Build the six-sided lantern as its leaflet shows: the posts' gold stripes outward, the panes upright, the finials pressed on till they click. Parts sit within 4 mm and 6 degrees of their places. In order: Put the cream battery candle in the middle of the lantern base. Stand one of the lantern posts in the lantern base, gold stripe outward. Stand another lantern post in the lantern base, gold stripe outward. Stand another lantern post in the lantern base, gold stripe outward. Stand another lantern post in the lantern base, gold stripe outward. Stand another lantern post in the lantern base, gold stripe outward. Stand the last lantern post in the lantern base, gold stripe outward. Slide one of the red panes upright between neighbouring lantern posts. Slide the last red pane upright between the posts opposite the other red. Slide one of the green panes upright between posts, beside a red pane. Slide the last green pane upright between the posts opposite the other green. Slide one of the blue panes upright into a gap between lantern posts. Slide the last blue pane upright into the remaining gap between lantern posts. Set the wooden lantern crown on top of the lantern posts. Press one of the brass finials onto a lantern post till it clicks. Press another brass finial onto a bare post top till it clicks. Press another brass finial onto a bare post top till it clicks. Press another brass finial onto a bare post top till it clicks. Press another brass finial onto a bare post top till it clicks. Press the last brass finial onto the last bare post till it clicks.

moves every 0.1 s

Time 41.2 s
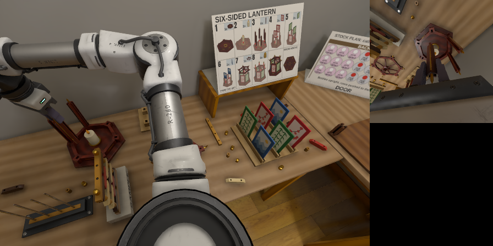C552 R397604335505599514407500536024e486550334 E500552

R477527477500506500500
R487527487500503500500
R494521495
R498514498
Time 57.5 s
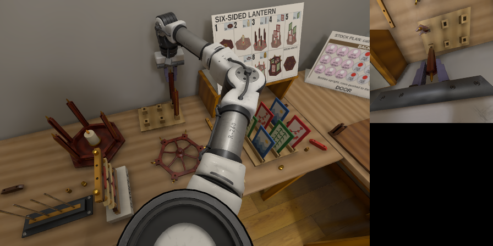C552 R486617406500600501403500475024e535566330 E500552

R465471484500509500500
R451479478500512500500e482491506
R444487475499514500500e479496506
R442494474499515500500
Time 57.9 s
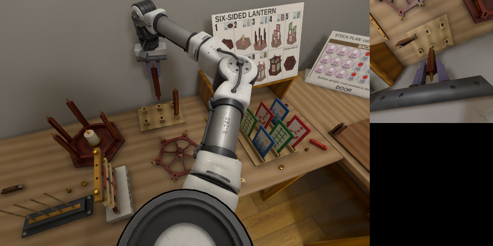C552 R467608398500600501400500491024e528562333 E500552

R442496474500515500500
R442497474500514500500
R442497473500514500500
R442498473500515501500
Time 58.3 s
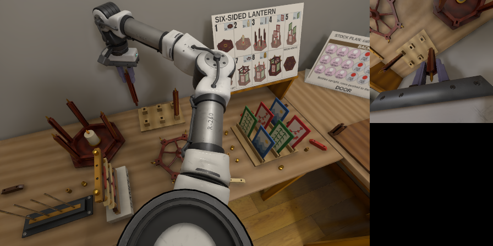C552 R443606387501600501401501512024e515560336 E500552

R442500474500515501500
R444502475500514500500
R448506477500513500500
R458512481500511500500
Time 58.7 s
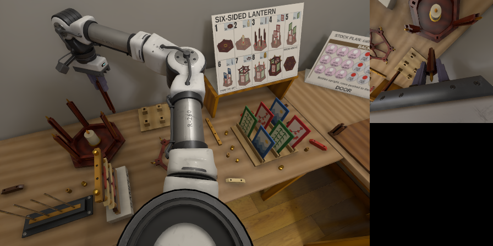C552 R419607377501600500405501533024e499560337 E500552

R470516486500508501500
R483517493
R493515497500502500500
R498509499500501500500
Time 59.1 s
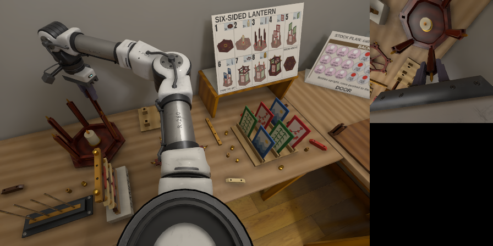C552 R410614373500600500408500540024e492563337 E500552

hold
hold
hold
hold
R501505500500499500500
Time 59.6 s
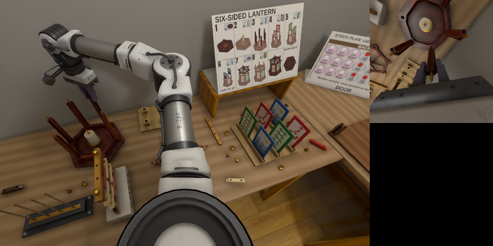C552 R410615373500600501408500540024e493563337 E500552

R501510500
R501513501500499500500
R500512501
R500510500
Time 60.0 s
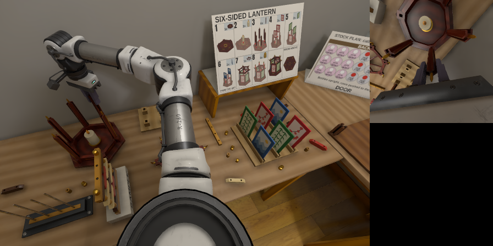C552 R410620373500600500408500539024e493565337 E500552

R500507500
R500508500
R500511500
R500514500
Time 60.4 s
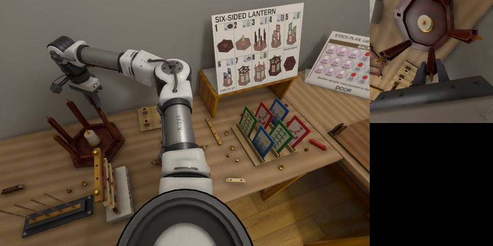C552 R410624373500600501408500539024e493567337 E500552

R500513500
R500508500
hold
R500501500
hold
R500501500500500500518
hold
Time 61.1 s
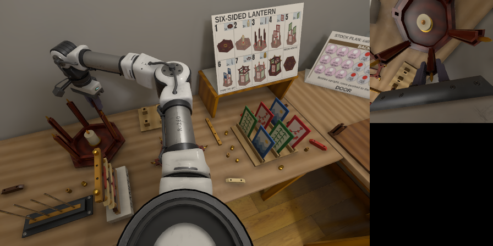C552 R410627373500600501408500539024e493569338 E500552

hold
hold
hold
hold
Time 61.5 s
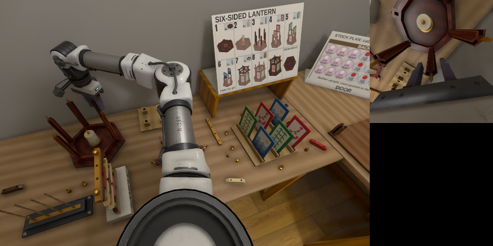C552 R410627373500600501408500539042e493569338 E500552

R500498500
R500489500
R501476500
R504460501500501500500
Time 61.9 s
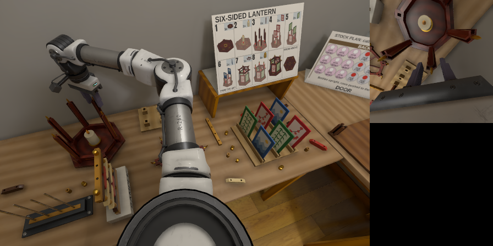C552 R411620373500600501408500539042e493567337 E500552

R509450502500503500500
R521447505500508500500
R535452507500512500500
R549466509500515500500e539486497
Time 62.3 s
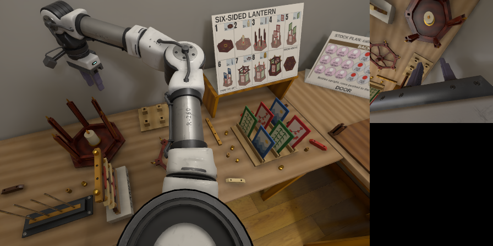C552 R422599375500600501414499551042e500556336 E500552

R557479511500518500500
R561492512499520500500
R562499512499520500500
R563504512499520500500
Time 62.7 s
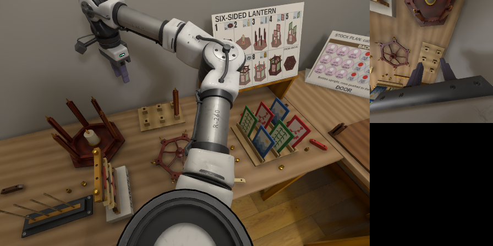C552 R447596380500600501431499573042e520554333 E500552

R563505512500521500500
R563506512500521499500
R562507512500520499500
R559509512499519500500
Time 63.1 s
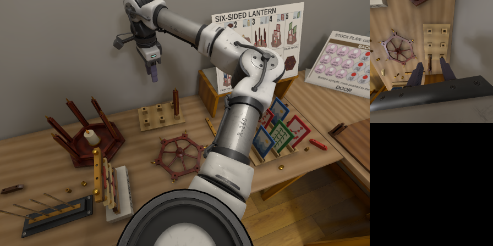C552 R474599385500600501456499590042e539555327 E500552

R554513511499517500500
R543517508500514500500
R532520506500510499500
R518519503500506499500
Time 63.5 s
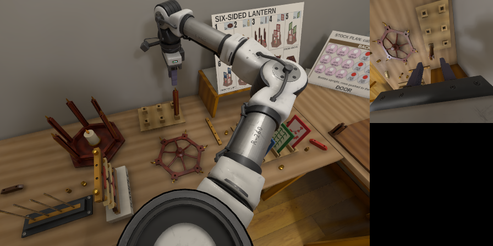C552 R491606388500600500473500596042e550558321 E500552

R507515501
R501509500
hold
hold
hold
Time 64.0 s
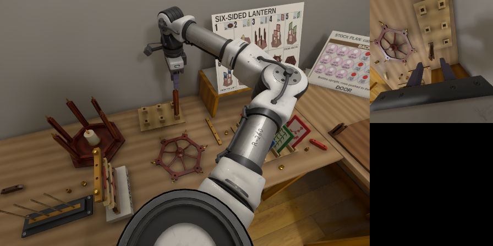C552 R491609388501600500474500597042e551560321 E500552

R500508500
R500517500
R500525500500500501500
R500529500
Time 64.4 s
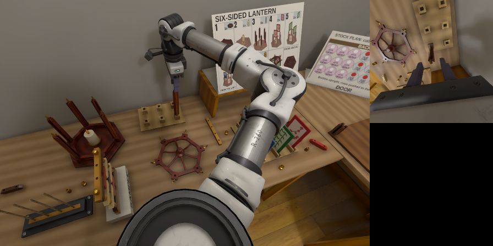C552 R491615388500600500474500597042e551563321 E500552

R501529500
R500526500
R500520500
R500514500
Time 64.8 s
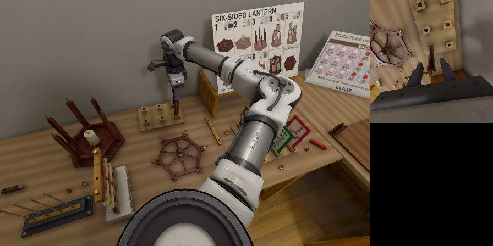C552 R491626388500600500474500597042e552568321 E500552

R500507500
hold
hold
R500500500500500500460
R500500500500500500460
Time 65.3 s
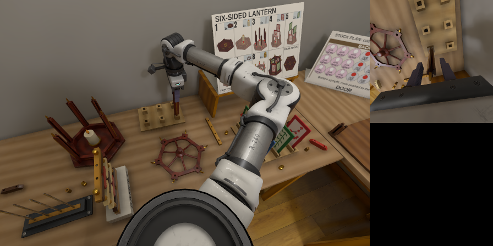C552 R491628388500600500474500597042e552569321 E500552

R500500500500500500460
hold
R500500500500500500469
hold
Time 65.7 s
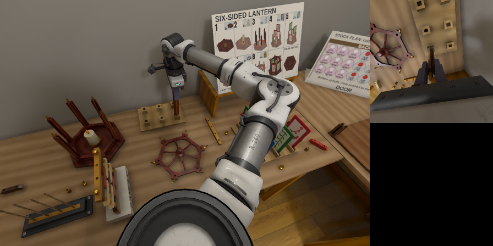C552 R491628388500600500474500597017e552569321 E500552

R500498500
R500489500
R500479500e499492500
R500472500e499489500
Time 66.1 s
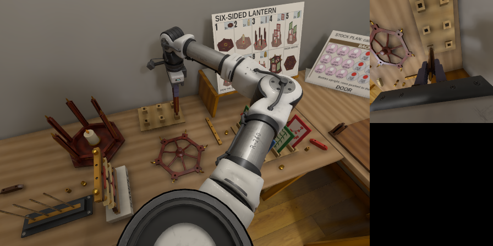C552 R491622388500600500474500597017e552567321 E500552

R497468498e498486500
R485468489500498500500e495484502
R470472478500495500500
R458479470500494500500
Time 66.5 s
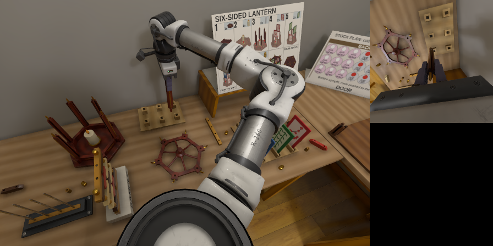C552 R483610382500600501470499595017e550561321 E500552

R452487465500493500500
R450493463499493500500
R449495463499493500500
R449497463500493500500
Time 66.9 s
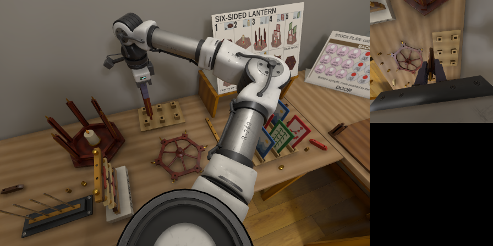C552 R462607367500600501461500592017e543558325 E500552

R449498463500493500500
R449498463500493500500
R449498463499492501500
R450499462499492501500
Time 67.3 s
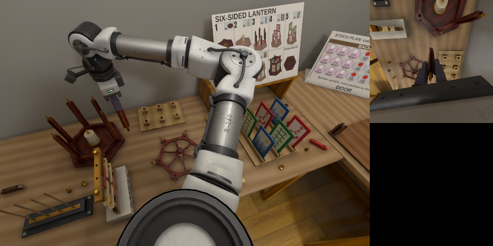C552 R440606351500600500451500587017e530556331 E500552

R450500463500493500500
R452503465500493500500
R456506467500494500500
R465512473500495501500
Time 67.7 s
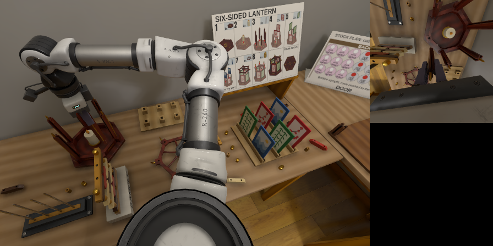C552 R421608337500600501443500582017e512555335 E500552

R474516481500496501500
R485517490
R494514496500499500500
R499508499
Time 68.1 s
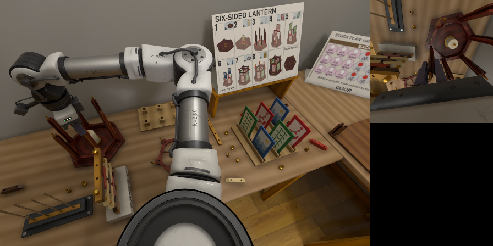C552 R415614333500600501440499580017e505558336 E500552

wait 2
R500500500
R500501500
R500505500
R500510499
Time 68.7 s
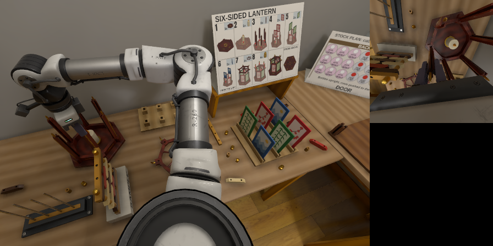C552 R415615333500600501440499580017e505558337 E500552

R500513499
R500512500
R500509501
R500507501
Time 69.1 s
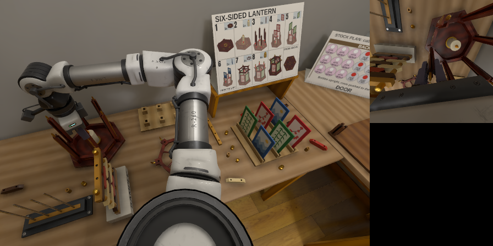C552 R415620333500600501440499580017e505561337 E500552

R500509500
R500512500e501510501
R500514500
R500513500
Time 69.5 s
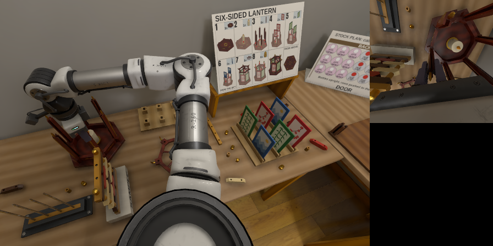C552 R415624333500600501440499580017e505564337 E500552

R500508500
hold
R500501500
hold
R500501500500499500516
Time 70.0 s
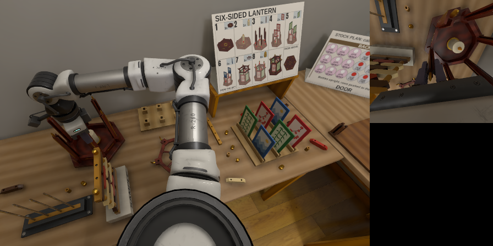C552 R415626333500600501440499580017e505564337 E500552

hold
hold
hold
R500498500
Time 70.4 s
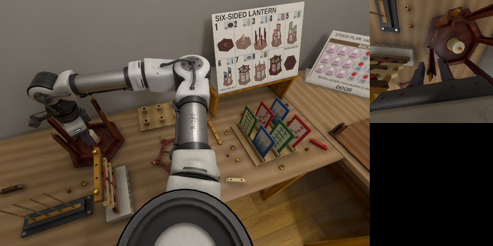C552 R415626333500600501440499580033e505565337 E500552

R500488500
R501476500500501500500
R505460501500502500500
R512450502500503500500
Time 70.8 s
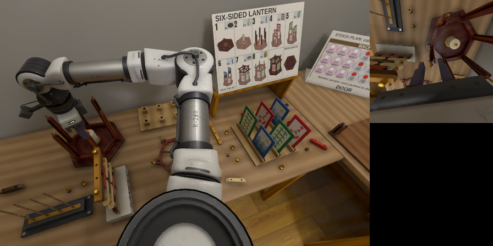C552 R416614333499600501441499581033e506560337 E500552

R530456503500508500500
R548471505499513500500
R561487506499517500500
R565497506500518500500
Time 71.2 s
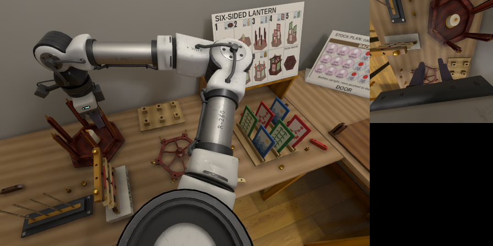C552 R437603335499600501458499591033e524553332 E500552

R566502506500518499500e563504478
R566503506499518499500
R566504506499518500500
R566504506499518500500
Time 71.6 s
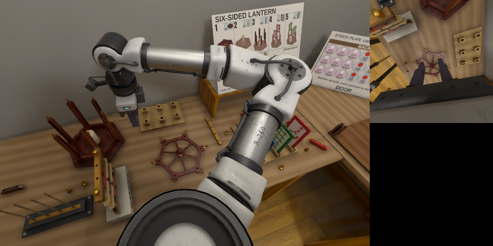C552 R465605337499600501483499599033e550555321 E500552

R566503506500518499500
R565503506500518499500
R565502506500518500500
R565502506499518500500
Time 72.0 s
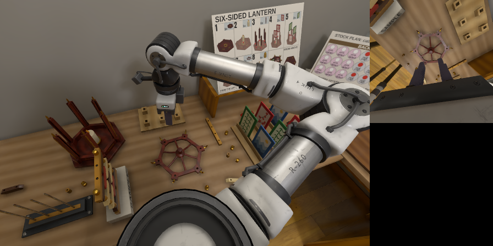C552 R492606339499600501509499600033e571558301 E500552

R566503506499518499500
R565503507500518499500
R565503507500518499500e523508455
R565503506500518499500e519508457
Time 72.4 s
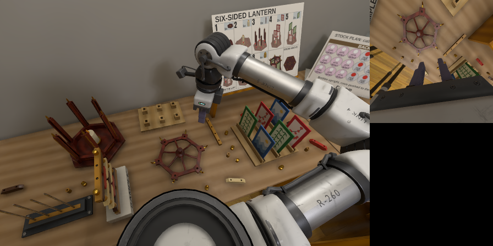C552 R520607342500600500535500594033e583560281 E500552

R566503506500517499500e515506460
R565502506500517500500e511505465
R565502506500518500500e508505470
R565503506500518499500
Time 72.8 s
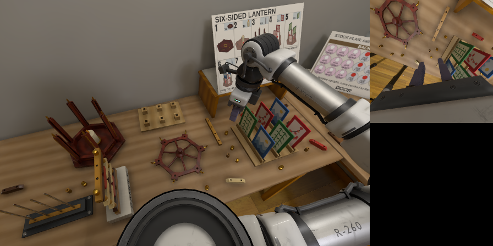C552 R547609344499600500558500581033e588564266 E500552

R566503506500518499500
R566503507500518499500
R565503507500518499500
R565502507500518499500
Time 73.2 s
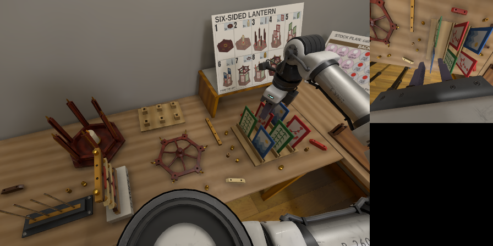C552 R575610346500600500577500563033e589564258 E500552

R565502506500518499500
R565503506500517499500
R563505507501517499500
R558508507501516499500
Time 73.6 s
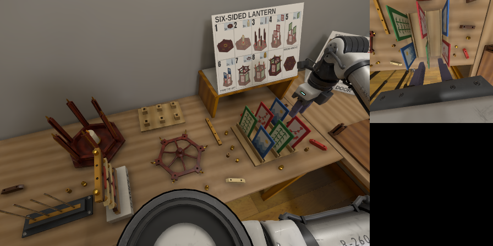C552 R602611348499600500591500542033e589564259 E500552

R545515505500512499500
R531521504500508499500
R515522503500504499500
R505517502
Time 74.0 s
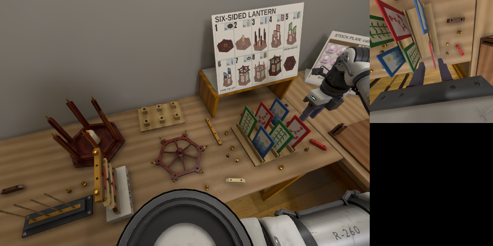C552 R613619349500600500595500532033e589568263 E500552

R501509501
R500503501
hold
hold
R499508500500501500500
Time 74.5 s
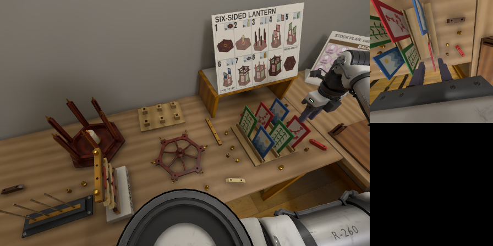C552 R614621349500600500595500532033e589569263 E500552

R499517500
R500524500
R500525500501500500500
R500521500
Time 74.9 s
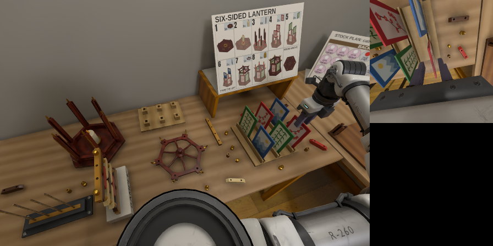C552 R613630349500600500595500531033e589573262 E500552

R500514500
R500507500
hold
hold
